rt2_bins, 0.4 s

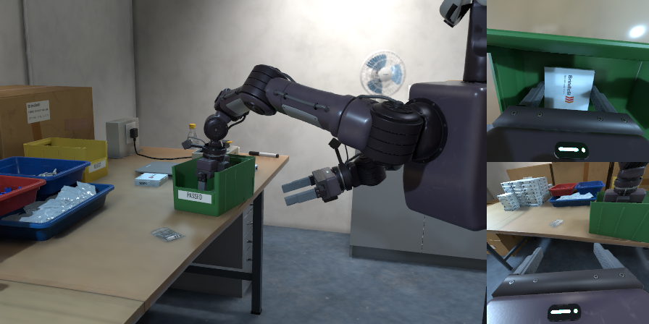R 385 233 92, 48 82 -32, 86 -50 -1, 102. L 660 314 22, 8 5 -100, 56 -83 0, 86. Camera -578 909 428, 85 -48 -21, -49 -87 1

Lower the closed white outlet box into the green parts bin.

0 128 128 128 128 128 128 19 128 128 128 128 128 128 33
